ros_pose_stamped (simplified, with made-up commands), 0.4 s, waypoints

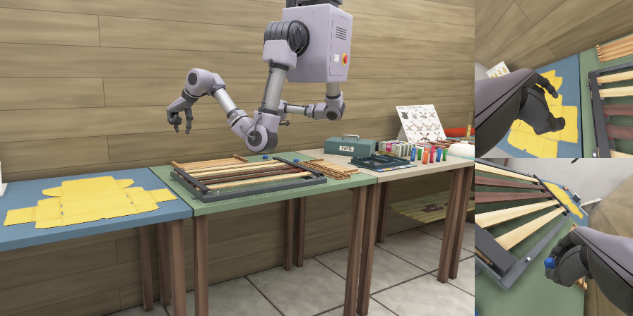R 406 -338 85, 8 6 -100, 34 94 8, 15, tips 16 33 124, 22 64 125, 5 61 125, -12 43 56, -28 40 51. L 429 299 260, 0 0 -100, -100 -1 0, 26, tips 15 -18 124, 23 -75 125, 5 -43 74, -11 -40 66, -27 -38 59. Base. Camera -503 1341 462, 53 -82 -22, -84 -54 0
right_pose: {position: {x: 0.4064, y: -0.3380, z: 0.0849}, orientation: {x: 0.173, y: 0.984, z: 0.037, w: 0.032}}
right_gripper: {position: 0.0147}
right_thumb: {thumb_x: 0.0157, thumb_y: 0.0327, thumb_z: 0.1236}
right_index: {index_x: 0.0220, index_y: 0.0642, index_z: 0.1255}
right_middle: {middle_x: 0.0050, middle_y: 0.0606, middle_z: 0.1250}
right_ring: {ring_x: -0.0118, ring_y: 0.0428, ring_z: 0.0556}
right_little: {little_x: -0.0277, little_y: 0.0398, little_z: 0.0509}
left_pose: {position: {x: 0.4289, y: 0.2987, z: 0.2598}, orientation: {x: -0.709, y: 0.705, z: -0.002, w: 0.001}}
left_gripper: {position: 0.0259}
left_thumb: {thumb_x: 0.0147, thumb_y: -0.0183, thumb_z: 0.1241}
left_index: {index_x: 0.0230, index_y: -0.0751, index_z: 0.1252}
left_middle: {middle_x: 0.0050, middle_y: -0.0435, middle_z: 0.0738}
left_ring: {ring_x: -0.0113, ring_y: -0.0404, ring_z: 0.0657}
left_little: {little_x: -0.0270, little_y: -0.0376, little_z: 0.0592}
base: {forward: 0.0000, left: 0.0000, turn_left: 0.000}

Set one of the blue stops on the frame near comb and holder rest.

right_pose: {position: {x: 0.3958, y: -0.3293, z: 0.0841}, orientation: {x: 0.202, y: 0.969, z: 0.070, w: -0.121}}
right_gripper: {position: 0.0002}
right_thumb: {thumb_x: 0.0167, thumb_y: 0.0507, thumb_z: 0.1176}
right_index: {index_x: 0.0210, index_y: 0.0529, index_z: 0.1221}
right_middle: {middle_x: 0.0050, middle_y: 0.0505, middle_z: 0.1202}
right_ring: {ring_x: -0.0117, ring_y: 0.0429, ring_z: 0.0555}
right_little: {little_x: -0.0272, little_y: 0.0389, little_z: 0.0516}
left_pose: {position: {x: 0.4288, y: 0.2988, z: 0.2597}, orientation: {x: -0.709, y: 0.705, z: -0.002, w: 0.001}}
left_gripper: {position: 0.0261}
left_thumb: {thumb_x: 0.0145, thumb_y: -0.0186, thumb_z: 0.1241}
left_index: {index_x: 0.0225, index_y: -0.0750, index_z: 0.1252}
left_middle: {middle_x: 0.0050, middle_y: -0.0435, middle_z: 0.0739}
left_ring: {ring_x: -0.0114, ring_y: -0.0404, ring_z: 0.0658}
left_little: {little_x: -0.0272, little_y: -0.0379, little_z: 0.0587}
base: {forward: -0.0001, left: 0.0000, turn_left: 0.000}
